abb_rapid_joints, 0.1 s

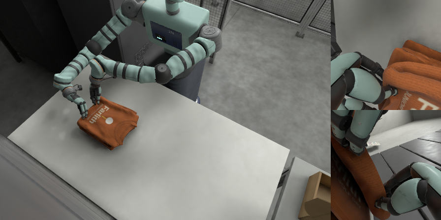R joints 59 35 -20 62 129 -67 -72, 675 -123 94, 45 51 -73, 0 82 58, 1, tips 11 32 104, 16 47 104, 3 44 106. L joints 98 5 -68 59 85 -93 -9, 582 -122 93, 57 48 -67, 0 82 58, 0, tips 14 -34 104, 17 -48 104, 3 -40 106. Torso joints 192. Base. Camera 948 485 1028, -46 -27 -85, -52 85 2
T_ROB_R: MoveAbsJ [58.6,34.6,-20.0,61.9,128.7,-67.4,-71.8], vmax, fine, tool0;
T_ROB_R: g_MoveTo 0.8;
T_ROB_R: Set_thumb [11.5,32.2,104.3];
T_ROB_R: Set_index [16.2,47.0,103.6];
T_ROB_R: Set_middle [2.9,44.2,106.4];
T_ROB_L: MoveAbsJ [98.5,5.3,-67.7,58.8,85.0,-92.8,-8.7], vmax, fine, tool0;
T_ROB_L: g_MoveTo 0.0;
T_ROB_L: Set_thumb [14.4,-34.4,104.0];
T_ROB_L: Set_index [17.4,-48.4,103.6];
T_ROB_L: Set_middle [2.9,-39.9,106.2];
Set_torso [191.8];
Set_base [0.0,0.0,0.0];

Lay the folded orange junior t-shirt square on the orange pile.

T_ROB_R: MoveAbsJ [58.1,34.2,-18.8,60.0,130.3,-68.8,-73.7], vmax, fine, tool0;
T_ROB_R: g_MoveTo 0.0;
T_ROB_R: Set_thumb [18.4,69.0,80.2];
T_ROB_R: Set_index [16.3,26.9,92.6];
T_ROB_R: Set_middle [4.8,27.8,97.0];
T_ROB_L: MoveAbsJ [98.9,2.5,-68.2,54.8,84.2,-92.1,-10.1], vmax, fine, tool0;
T_ROB_L: Set_thumb [18.8,-70.3,80.9];
T_ROB_L: Set_index [16.6,-28.8,93.7];
T_ROB_L: Set_middle [5.2,-24.4,96.1];
Set_base [0.0,-0.1,0.0];
